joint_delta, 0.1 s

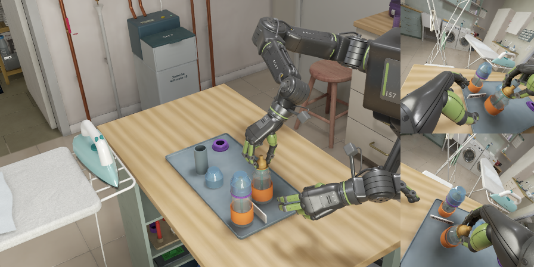R joints 116 34 -115 96 72 -76 94, 573 -189 958, 2 2 -100, 87 -49 0, 21, tips 15 28 124, 24 65 125, 6 64 125, -10 43 56, -22 42 51. L joints 70 23 -65 70 -84 40 -145, 615 -43 936, -21 -81 -55, -97 25 0, 70, tips 15 -4 124, 23 -89 126, 6 -90 125, -9 -40 66, -22 -39 59. Torso joints 336. Base. Camera 1434 517 1774, -56 -63 -54, -71 70 -8

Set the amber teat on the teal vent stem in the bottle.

R500500500500500500500485t500507498i499497499m500497499r500499500l501500500 L500500500500500500500501t500500500i500500500m500500500r500500500l500499500 B500500500
